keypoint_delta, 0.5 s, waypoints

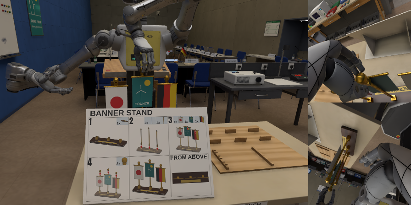R -440 217 1012, 94 -33 -8, 34 93 16, 104, tips 9 -10 133, 25 112 135, 7 113 135, -11 113 131. L -55 156 1000, -1 100 0, -58 -1 81, 32, tips 15 -27 134, 25 -74 135, 7 -75 135, -11 -75 132. Base. Camera 509, 1 31 95, 100 -2 0

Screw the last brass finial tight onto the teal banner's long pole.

R500500500501500501500500500 L498500500483500449525499551t500501500i500500500m500500500r500500500 B500500500
